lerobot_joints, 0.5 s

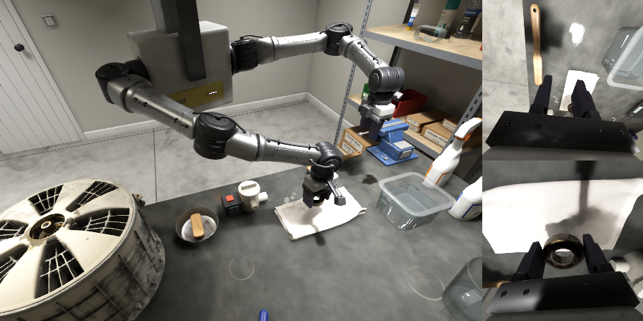R joints 78 -20 -108 44 93 -73 71, 527 194 857, -1 0 -100, -9 -100 0, 62. L joints 105 72 -113 100 93 -81 103, 484 464 1010, 0 0 -100, 97 -25 0, 34. Torso joints 348. Base. Camera 870 -283 1468, -68 39 -63, 53 85 -5
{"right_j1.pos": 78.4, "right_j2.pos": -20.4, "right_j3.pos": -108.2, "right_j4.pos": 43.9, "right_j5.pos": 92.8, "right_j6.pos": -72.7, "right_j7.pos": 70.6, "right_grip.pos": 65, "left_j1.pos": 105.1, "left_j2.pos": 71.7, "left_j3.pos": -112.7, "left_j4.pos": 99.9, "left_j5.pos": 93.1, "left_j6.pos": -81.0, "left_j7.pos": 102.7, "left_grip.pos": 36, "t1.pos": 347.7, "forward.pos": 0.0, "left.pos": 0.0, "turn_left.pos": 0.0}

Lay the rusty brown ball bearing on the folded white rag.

{"right_j1.pos": 78.2, "right_j2.pos": -20.4, "right_j3.pos": -108.3, "right_j4.pos": 43.5, "right_j5.pos": 92.5, "right_j6.pos": -72.5, "right_j7.pos": 70.3, "right_grip.pos": 56, "left_j1.pos": 105.1, "left_j2.pos": 71.7, "left_j3.pos": -112.7, "left_j4.pos": 99.8, "left_j5.pos": 93.1, "left_j6.pos": -80.9, "left_j7.pos": 102.7, "left_grip.pos": 36, "t1.pos": 347.8, "forward.pos": 0.0, "left.pos": 0.0, "turn_left.pos": 0.0}
